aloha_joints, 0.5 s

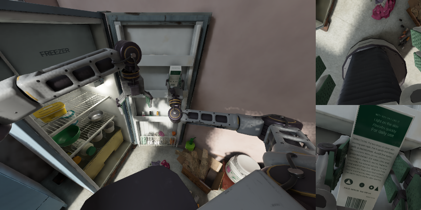R joints 49 68 -66 121 -53 -81 102, 624 -364 943, 77 -36 53, -42 -91 -1, 59. L joints 100 9 -79 86 -81 103 -101, 499 -94 889, 0 0 -100, 0 -100 0, 112. Torso joints 88. Head -23 36. Camera 106 -37 1188, 74 -32 -59, -39 -92 0
[1.742, 0.160, -1.379, 1.496, -1.417, 1.799, -1.771, 1.00, 0.864, 1.183, -1.155, 2.120, -0.933, -1.413, 1.778, 0.53, 0.088, -0.403, 0.628]

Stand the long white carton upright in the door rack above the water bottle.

[1.742, 0.161, -1.379, 1.497, -1.417, 1.799, -1.771, 1.00, 0.867, 1.172, -1.115, 2.087, -0.687, -1.330, 1.716, 0.48, 0.088, -0.403, 0.628]
